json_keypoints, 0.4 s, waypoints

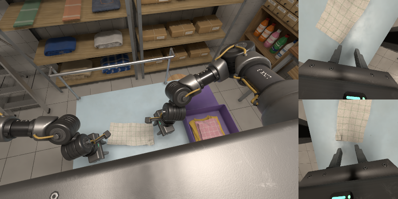R 322 -100 112, 4 25 -97, 98 17 9, 40. L 285 173 102, 12 -19 -97, -98 -17 -9, 39. Base. Head -12 60. Camera 115 -14 795, 49 -10 -87, -21 -98 0
{"right": {"points": [316.9, -130.7, 228.3, 292.4, -105.6, 109.7, 351.0, -95.2, 114.9]}, "left": {"points": [269.8, 195.4, 218.6, 255.4, 167.8, 99.0, 313.7, 178.1, 104.3]}, "base": [0.0, 0.0, 0.000], "head": [-0.209, 1.047]}

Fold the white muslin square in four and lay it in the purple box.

{"right": {"points": [331.7, -118.9, 224.8, 303.6, -97.3, 106.3, 361.0, -81.0, 110.8]}, "left": {"points": [272.9, 182.3, 212.8, 257.2, 151.3, 93.8, 317.7, 165.9, 98.4]}, "base": [0.2, 0.0, 0.000], "head": [-0.212, 1.046]}
